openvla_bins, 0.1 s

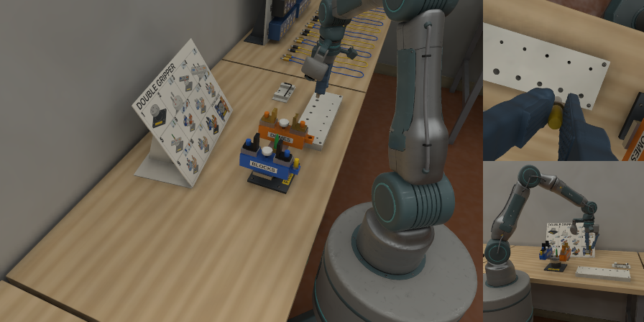R 253 -230 1235, -2 73 68, -39 62 -68, 11. Base. Camera 1695, 3 -74 -67

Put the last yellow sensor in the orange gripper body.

124 138 113 128 128 128 1 128 128 128
